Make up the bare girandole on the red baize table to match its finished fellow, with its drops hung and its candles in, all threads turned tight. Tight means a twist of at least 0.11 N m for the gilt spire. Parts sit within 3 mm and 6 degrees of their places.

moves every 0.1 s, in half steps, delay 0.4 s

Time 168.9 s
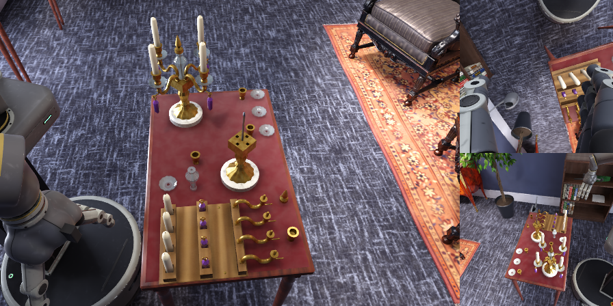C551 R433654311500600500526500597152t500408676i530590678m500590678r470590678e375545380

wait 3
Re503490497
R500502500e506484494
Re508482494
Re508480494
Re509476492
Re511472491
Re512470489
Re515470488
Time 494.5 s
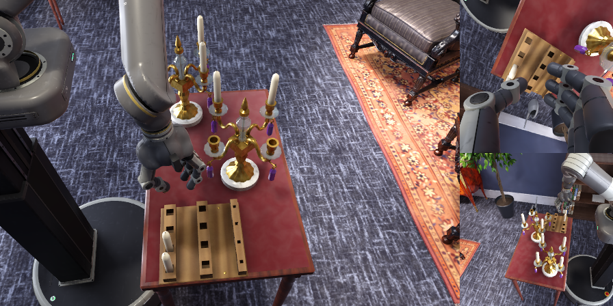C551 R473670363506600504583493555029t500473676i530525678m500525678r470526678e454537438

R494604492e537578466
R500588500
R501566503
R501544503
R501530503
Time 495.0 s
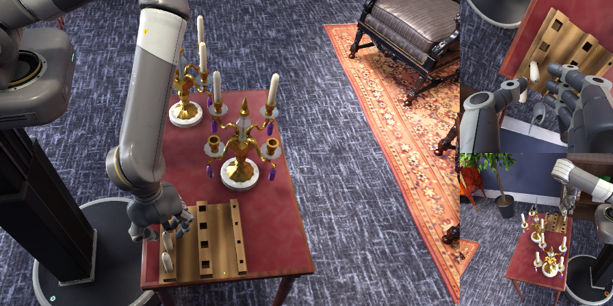C551 R467694346505600504583494555029t500473676i530525678m500525678r470526678e473559416

R502516501
hold
hold
R500506500t500501501i500498500m500497500r500497500
R500514500t500501500i500499500m500498500r500498500
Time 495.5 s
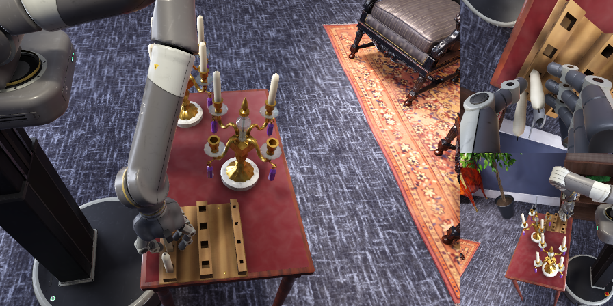C551 R467711346505600504583494555029t500473676i530525678m500525678r470526678e477571411

R500514500t500504499i500497499m500497499r500497499
R500508500t500501500i500499500
R500504500t500504499i500498499m500497499r500498499
Rt500502500i500498500m500498500r500498500
Rt500501500i500499500m500499500r500499500
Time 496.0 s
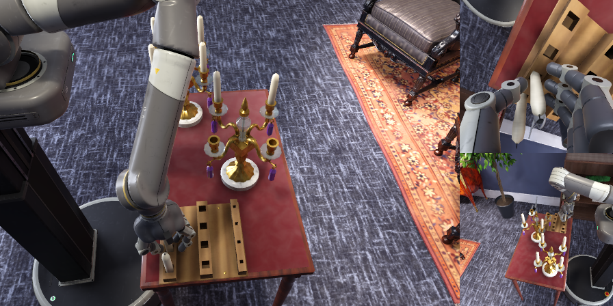C551 R467714346505600504583494555027t500474676i530524678m500524678r470524678e478573411

Rt500502499i500499500m500499500r500499500
Rt500504500i500496500m500496500r500496500
hold
Rt500503501
Rt500498500i500496500m500501500r500496500
Rt500498500i500496500r500496500
Rt500498500i500496500
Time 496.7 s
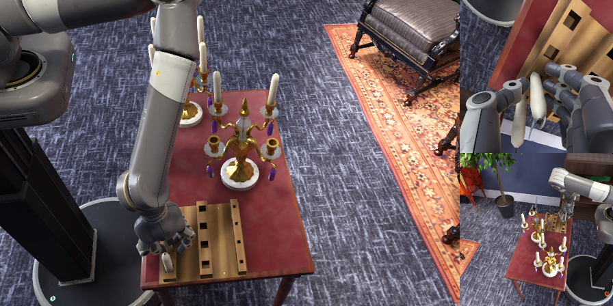C551 R467715346505600503583494555019t500478675i530521678m500520678r470521678e478574410

Rt500503500i500501500m500498500r500501500
Rt500506499i500501500m500497500r500501500
Rt500502500i500499500r500499500
Ri500500501m500499500r500500501
Rt500502499i500498500m500498499r500499500
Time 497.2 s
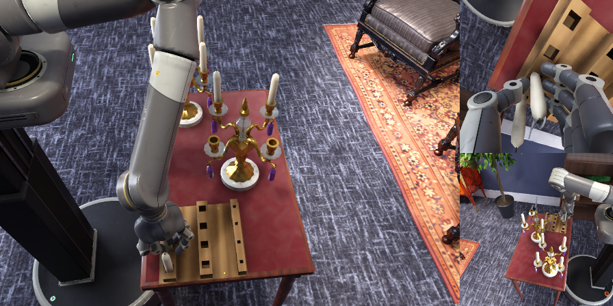C551 R467715346505600503583494555018t500478676i530515678m500519678r470515678e478574410

Rt500503499m500497499r500499500
Rt500504499i500497499m500496499r500497499
hold
hold
R500488500
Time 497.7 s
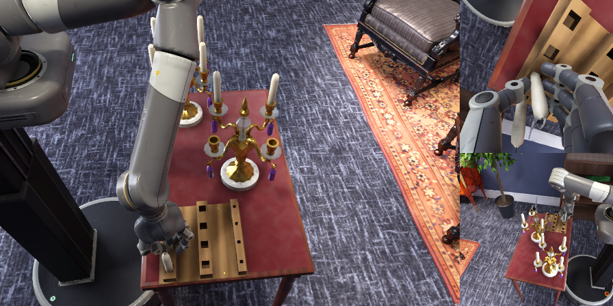C551 R467715346505600503583494555016t500480676i530516678m500519678r470515678e478574410

R500472500e495482513
R499460502m500495499
R501452503t500503499
R518438510
R535424520
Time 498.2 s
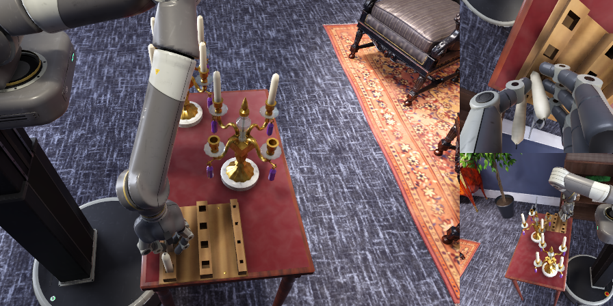C551 R467713346505600503583494555015t500481675i530513677m500519678r470513677e478573410

R555416536e467438560
R573412546501500503500e462442569
R580414551e458444562
R582414551502500501500e458448555
R581416553e460458548
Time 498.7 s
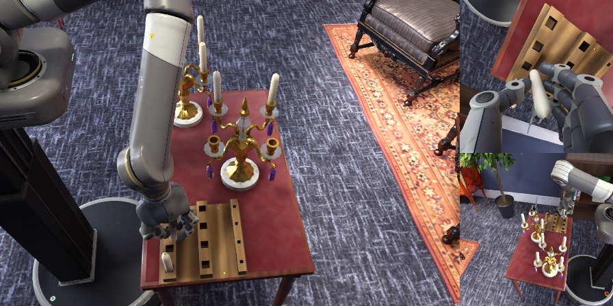C551 R472696350506600503583494555014t500481675i530513677m500519679r470513677e473560417

R582416556504500501500e462464542
R584418556
R587422555
R588426558503500499500
R589432560
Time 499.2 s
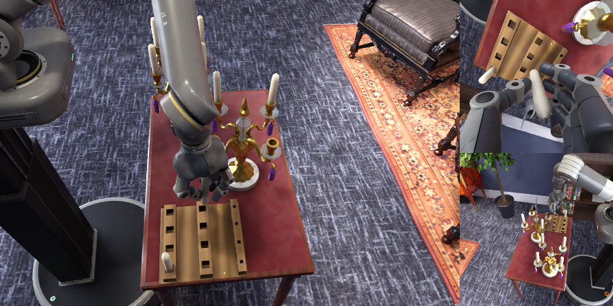C551 R493672364505600504583494555014t500481675i530513677m500519679r470513677e461545434

R589444560502500501500
R586458559
R570476549503500499500
R553490537
R535500527
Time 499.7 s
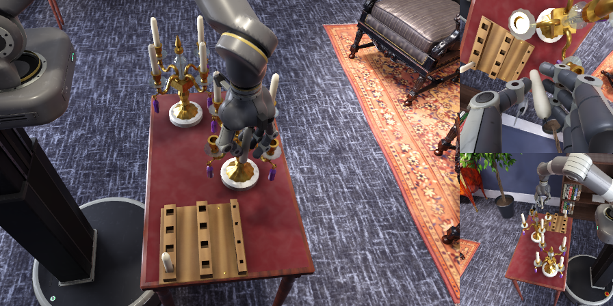C551 R517651381505600506583493555014t500481675i530513677m500519679r470513677e454539441

R524506517
R512504508
hold
R500500500
Rm500494498
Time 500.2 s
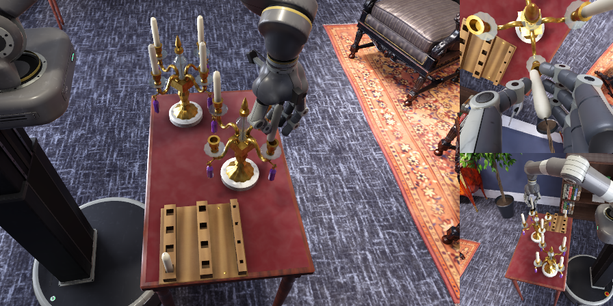C551 R533647392504600507583493555014t500481675i530513677m500519679r470513677e455542442

hold
R499508497503500497500
R499514496506502494500
R499514497
R500512500
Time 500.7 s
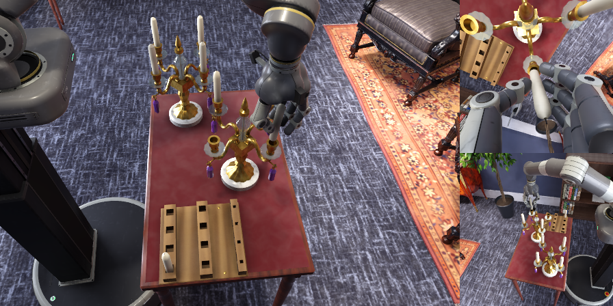C551 R534647393505600507583492555014t500481675i530513677m500518679r470513677e456543442

R499512502
R500514500
R498516499
R498518499
R499518502
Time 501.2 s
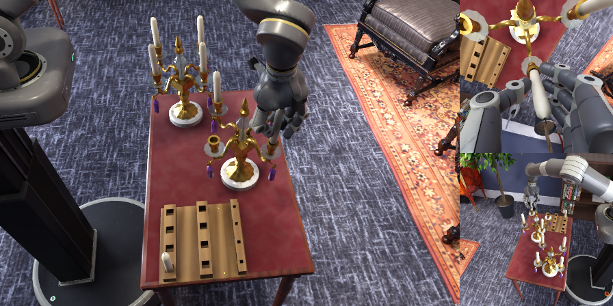C551 R534651393508599510584488553014t500481675i530513677m500518679r470513677e457543441

R499514502
R500508500
hold
hold
hold
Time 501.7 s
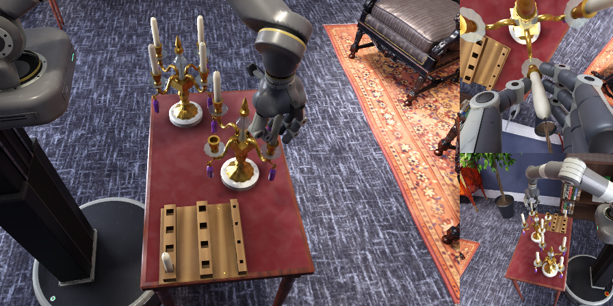C551 R533655393507599510584488554014t500481675i530513677m500518679r470513677e458545442

Rt500501500m500497499
Rt500501500m500499500
Rt500498500i500502500m500502500r500502500
Rt500497500i500503500m500503500r500503500
Rt500496500i500505500m500504500r500505500
Rt500492500i500511501m500507500r500511501
Ri500510501r500511501
Ri500508500m500504499
Ri500504500
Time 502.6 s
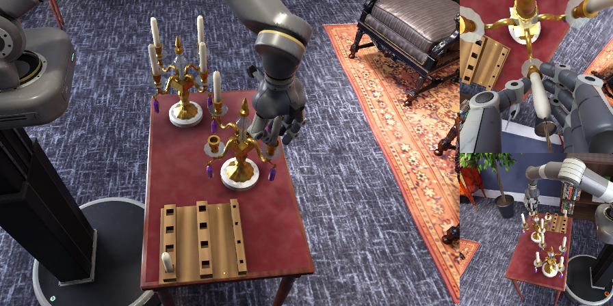C551 R534656393508599510584488553017t500479676i530514677m500520679r470514677e458546442

Rr500502500
R500492500
R500478500
R500458500
R500442500
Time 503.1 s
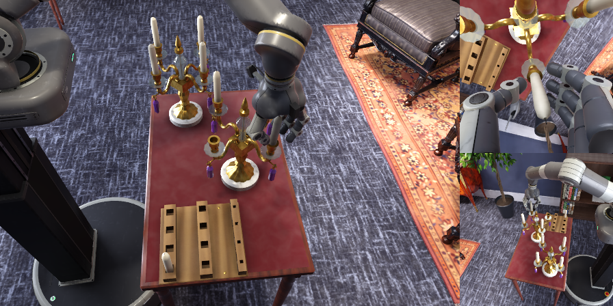C551 R534656393508599510584488554031t500472676i530525678m500527678r470526678e458546442

R500432500
R500430500
R497434497t500501500m500499500r500499500
R494440494
R477456481
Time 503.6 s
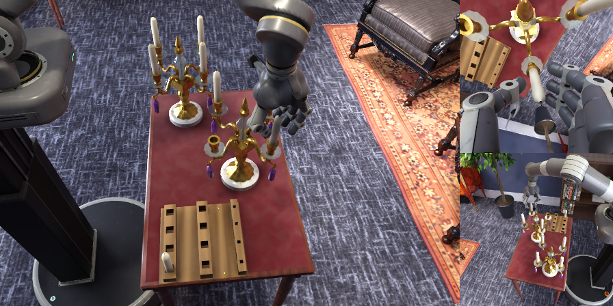C551 R534647393508599510584488554032t500472676i530526678m500527678r470526678e455541441

R454480461e482480496
R431508441499500502500
R419534428
R414552424497500501500
R414564424
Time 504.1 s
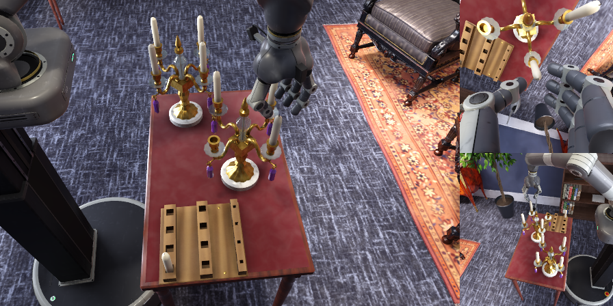C551 R531631391508599510584488554031t500472676i530526678m500526678r470526678e449533439

R419572428497500501500
R423576429497500503500
R423578429495500502500
R421580427
R421578429496500501500
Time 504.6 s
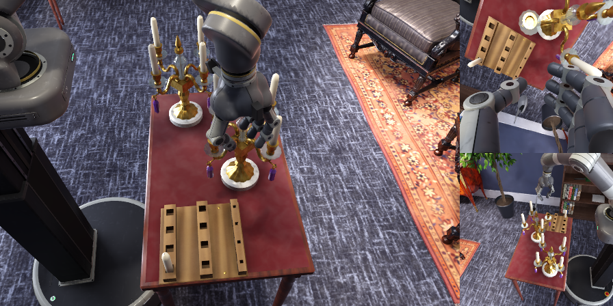C551 R510641371507599509584489554030t500472676i530526678m500526678r470526678e449531436

R421574427495502502500e543542449
R421576429e543546443
R422578431497500501500e540548431
R433586441496500501500e538556433
R449598457e538564439
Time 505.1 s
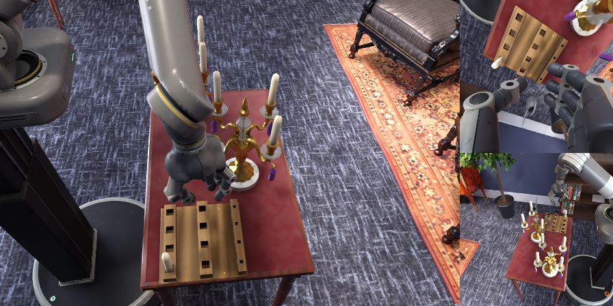C551 R488663351506600506584491554030t500472676i530526678m500526678r470526678e459538424

R470604477e535572448
R488606492e530574462
R498592499e524568474
R501570503
R504548501
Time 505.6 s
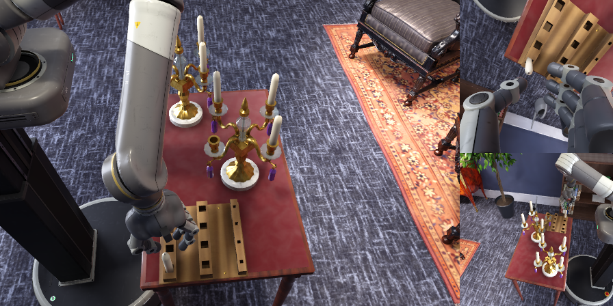C551 R469687333505600504584494554030t500472676i530526678m500526678r470526678e471554406

R502532501
R502518501
R502506501
hold
hold
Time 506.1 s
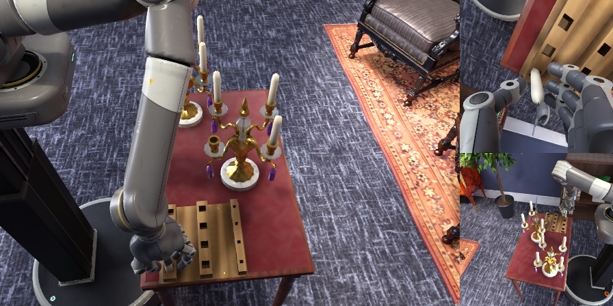C551 R468709332505600504584494554030t500472676i530526678m500526678r470526678e477570398

hold
R500508500t500505500i500495500m500495500r500495500
R500516500
R500514500i500495500
R500508500i500499500m500499500
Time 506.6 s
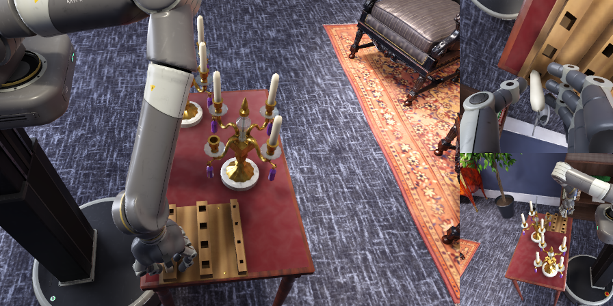C551 R468712332505600503584494554030t500472676i530526678m500526678r470526678e477572397

Rt500499500
Rt500501500i500499500m500499500
R500500500t500504500i500496500m500496500r500496500
Ri500495500r500495500
Rt500504500i500495500m500495500r500495500
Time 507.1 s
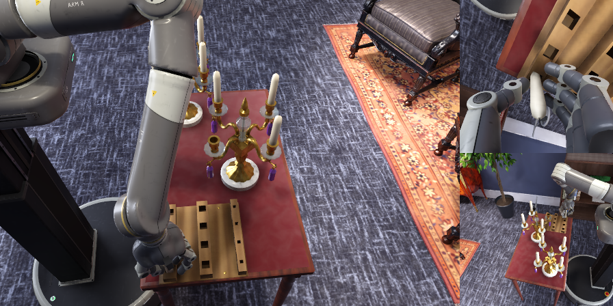C551 R468715332505600503584494554021t500477676i530521678m500521678r470521678e478574397

Rt500499500i500495500m500499500r500496500
Rt500502499i500500499r500499499
Rt500504498i500500499m500498499r500499499
hold
Rt500505499i500499500m500497499r500499500
Rm500496499
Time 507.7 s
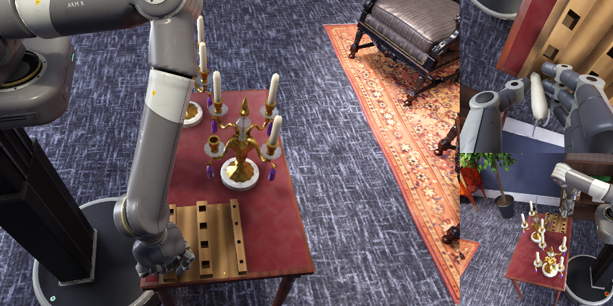C551 R468715332505600503584494554016t500480676i530516678m500518678r470516678e478574396

hold
Rt500503499
R500498500m500495498
R500486500
R500472500
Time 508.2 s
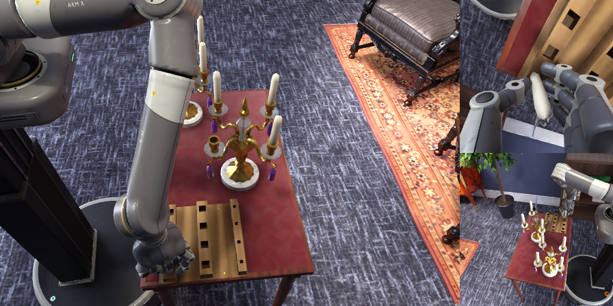C551 R468715332505600503584494554014t500481675i530516677m500519678r470514677e478574396

R499460502
R501450504
R509436522e486450540
R519424544501500498500e480438559
R529412565503500497500e469422572
R532404574
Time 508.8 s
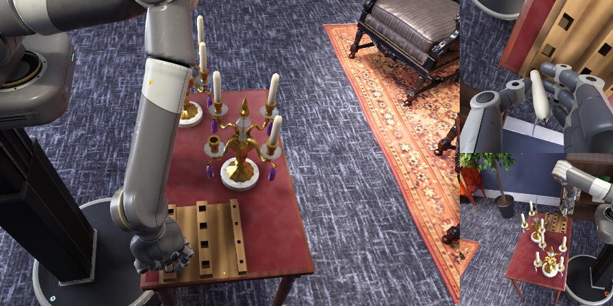C551 R468708333505600503584494554014t500481675i530515677m500519678r470514677e477569398

R535402577503500499500
R536402580503500497500
R536404580506500496500
R539404579506500496500e424432569
R542406582503500497500
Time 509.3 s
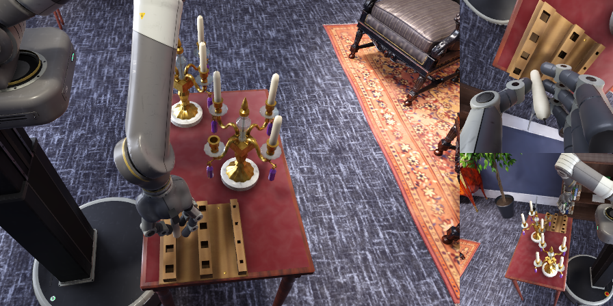C551 R475684348507600504584492554014t500481675i530515677m500519678r470514677e469550414

R542412586503500497500
R543426591
R542444588504500499500
R539464577503500499500
R530484561503498499500
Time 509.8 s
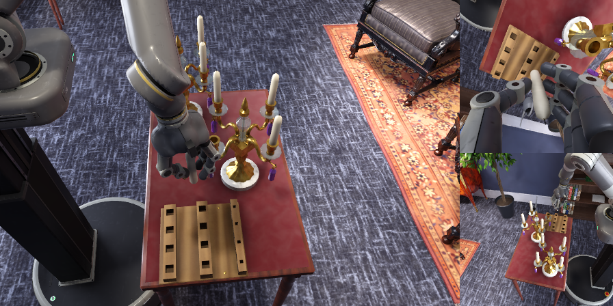C551 R485658371512599507583486553014t500481675i530515677m500519678r470514677e447529434

R520496541
R512504525
R506504513
R502502505501500498500
R500500500
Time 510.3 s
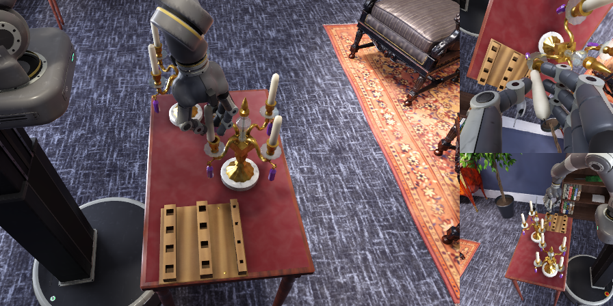C551 R494647392513599509583484553014t500481675i530515677m500519678r470514677e432522446

hold
hold
hold
R500508500499500504500
R500516500500500506500
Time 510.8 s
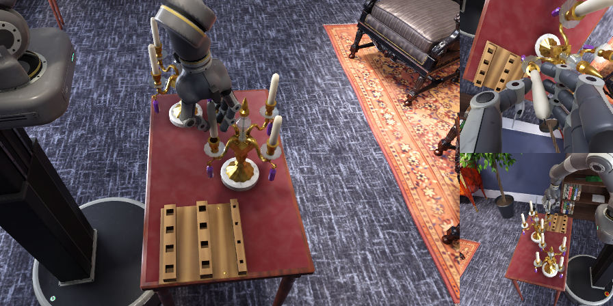C551 R495647394514599510583483553014t500481675i530515677m500519678r470514677e431522447

R500518500
R500512500
R500510500
R500512500
R502516501
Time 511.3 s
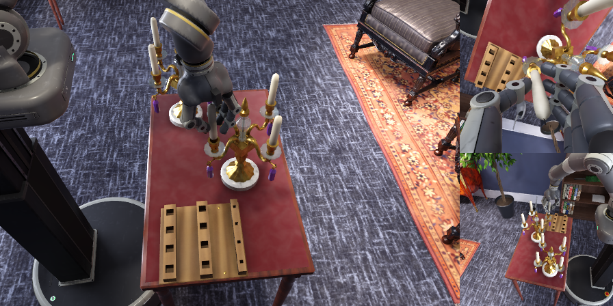C551 R495650394511599509583486553014t500481675i530515677m500519678r470514677e433524447

R500518500
R498518499
R500514500
R500508500
hold
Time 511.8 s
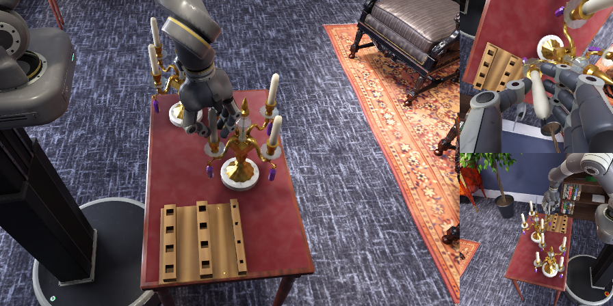C551 R495654394511599510583486553014t500481675i530515677m500519678r470514677e436526447

hold
hold
Rt500502500m500496499
Rt500501500m500499500
Rt500499500i500501500m500501500r500501500
Rt500498500i500503500m500502500r500503500
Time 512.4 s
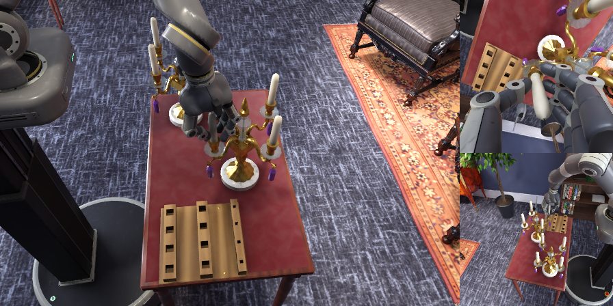C551 R495656394511599510583486553014t500481675i530515677m500519678r470514677e437527447

Rt500496500i500504500m500503500r500504500
Rt500495500i500505500m500504500r500505500
Rt500493500i500508501m500506500r500510501
Rt500494500i500508501m500504500
hold
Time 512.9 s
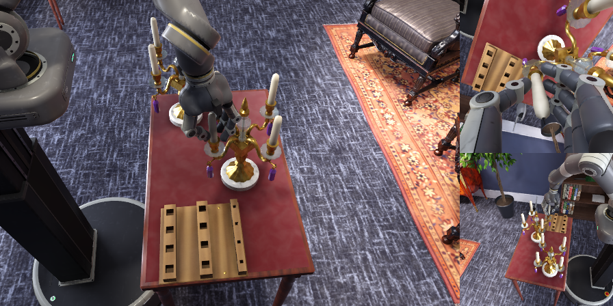C551 R495656394511599510583486553017t500480676i530516677m500521678r470515677e437527447

Rt500497500r500503500
R500498500
R500490500
R500480500
R500472500
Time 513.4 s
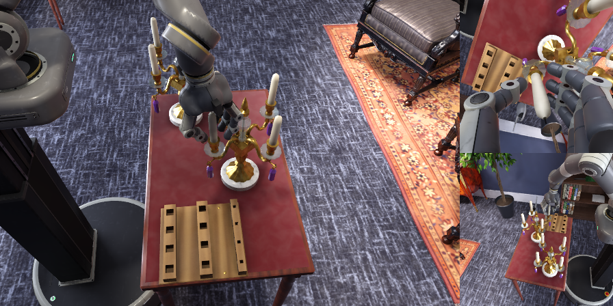C551 R495656394511599510583486553030t500473676i530525678m500526678r470525678e437527447

R500466500
R500458500
R500454500
R500454500
R502452501
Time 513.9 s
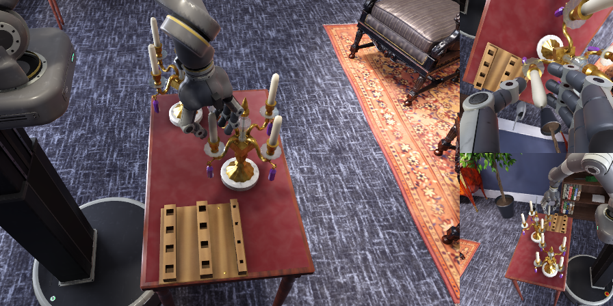C551 R495651394511599510583485553031t500471676i530526678m500526678r470526678e435525447

R500452500
R499452497t500496500i500504500m500504500r500504500
R496454492497500501500t500488500i500513500m500513500r500512500
R493454483497500503500t500481500i500519500m500519500r500519500
R484458465496500507500t500484500
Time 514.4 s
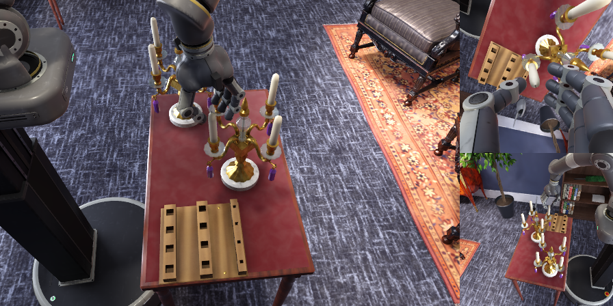C551 R495639394511599509583485553031t500471676i530526678m500526678r470526678e427520447

R476462447495500509500
R471472435495500509500
R470482433492500510500
R474490440493500508500
R480494453496500507500
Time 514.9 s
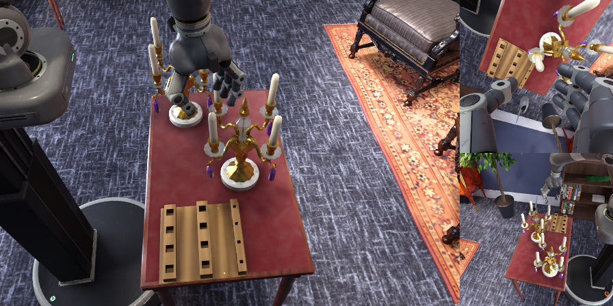C551 R492626388508599506584490554065t500455676i530543678m500543679r470544678e421516445

R486494461496500505500
R488494468
R491496478497500501500
R494496485
R498498493499500502500
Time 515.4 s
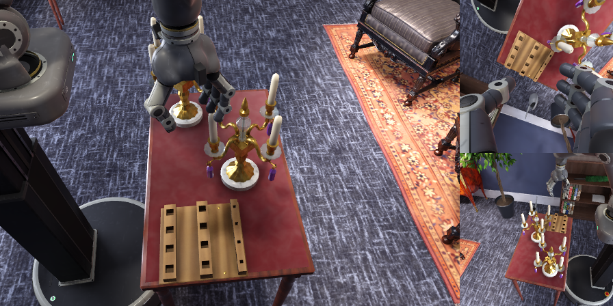C551 R485621372501600502584498554069t500452676i530545678m500545678r470545678e425516442

hold
R500500500
hold
hold
hold
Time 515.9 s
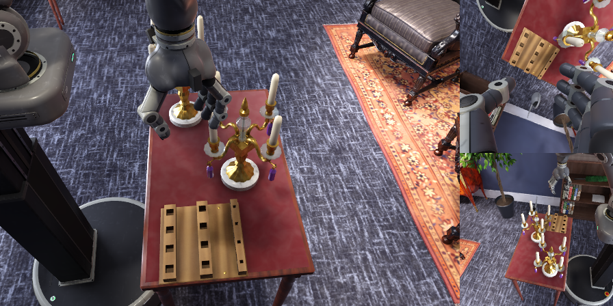C551 R484620368500600501584500554069t500452676i530545678m500545678r470545678e427516440

hold
hold
hold
hold
hold
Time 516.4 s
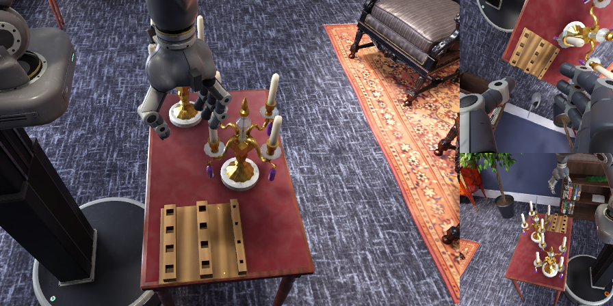C551 R484620368500600500584500554069t500452676i530545678m500545678r470545678e427516440

hold
hold
hold
hold
hold
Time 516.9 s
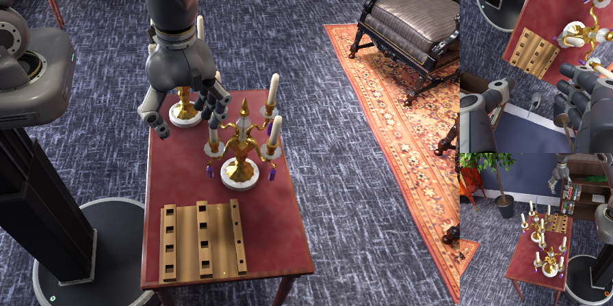C551 R484620368500600500584500554069t500452676i530545678m500545678r470545678e427516440

done
